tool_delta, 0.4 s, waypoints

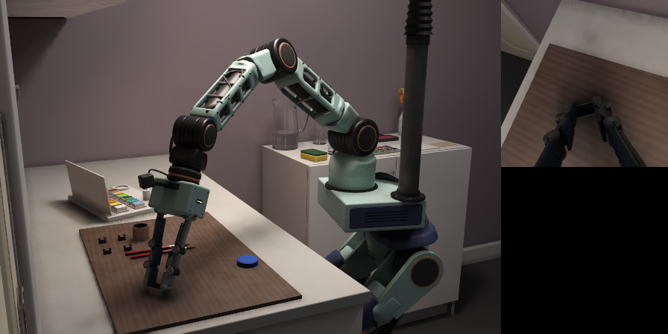R -173 441 943, -23 91 -36, -85 0 53, 29. Base. Camera 482, 0 24 97, 100 1 0

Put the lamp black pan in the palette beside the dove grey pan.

R506513462499498505490
